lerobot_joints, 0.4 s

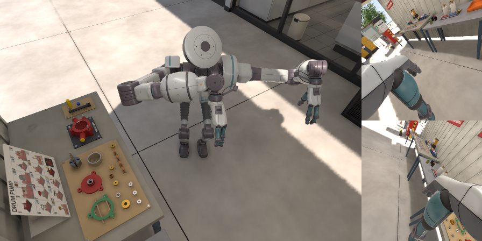R joints 150 27 -79 106 80 -98 77, 693 39 327, 0 0 -100, 100 0 0, 119, tips 21 -14 152, 30 130 154, 6 130 155. L joints 11 78 69 118 88 -98 17, 508 568 259, 0 0 -100, -100 0 0, 119, tips 21 14 152, 30 -130 154, 6 -130 154. Torso joints 272. Base. Camera 1401 -158 1230, -66 1 -75, 2 100 0
{"right_j1.pos": 150.2, "right_j2.pos": 27.4, "right_j3.pos": -78.8, "right_j4.pos": 106.0, "right_j5.pos": 79.9, "right_j6.pos": -97.9, "right_j7.pos": 76.7, "right_grip.pos": 100, "right_thumb_x.pos": 21.3, "right_thumb_y.pos": -13.5, "right_thumb_z.pos": 151.9, "right_index_x.pos": 29.9, "right_index_y.pos": 129.6, "right_index_z.pos": 153.6, "right_middle_x.pos": 5.7, "right_middle_y.pos": 129.6, "right_middle_z.pos": 154.5, "left_j1.pos": 11.3, "left_j2.pos": 78.2, "left_j3.pos": 68.6, "left_j4.pos": 118.3, "left_j5.pos": 87.9, "left_j6.pos": -97.7, "left_j7.pos": 17.4, "left_grip.pos": 100, "left_thumb_x.pos": 21.4, "left_thumb_y.pos": 13.5, "left_thumb_z.pos": 151.9, "left_index_x.pos": 29.9, "left_index_y.pos": -129.6, "left_index_z.pos": 153.6, "left_middle_x.pos": 5.8, "left_middle_y.pos": -130.1, "left_middle_z.pos": 154.5, "t1.pos": 272.3, "forward.pos": 0.0, "left.pos": 0.0, "turn_left.pos": 0.0}

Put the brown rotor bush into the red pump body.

{"right_j1.pos": 150.2, "right_j2.pos": 27.4, "right_j3.pos": -78.8, "right_j4.pos": 106.0, "right_j5.pos": 79.9, "right_j6.pos": -97.9, "right_j7.pos": 76.7, "right_grip.pos": 72, "right_thumb_x.pos": 21.2, "right_thumb_y.pos": -13.5, "right_thumb_z.pos": 151.9, "right_index_x.pos": 22.3, "right_index_y.pos": 129.5, "right_index_z.pos": 152.5, "right_middle_x.pos": 8.2, "right_middle_y.pos": 54.2, "right_middle_z.pos": 97.9, "left_j1.pos": 11.3, "left_j2.pos": 78.2, "left_j3.pos": 68.6, "left_j4.pos": 118.3, "left_j5.pos": 87.9, "left_j6.pos": -97.7, "left_j7.pos": 17.4, "left_grip.pos": 100, "left_thumb_x.pos": 21.4, "left_thumb_y.pos": 13.5, "left_thumb_z.pos": 151.9, "left_index_x.pos": 29.9, "left_index_y.pos": -129.6, "left_index_z.pos": 153.6, "left_middle_x.pos": 5.8, "left_middle_y.pos": -130.1, "left_middle_z.pos": 154.5, "t1.pos": 272.3, "forward.pos": 0.0, "left.pos": 0.0, "turn_left.pos": 0.0}
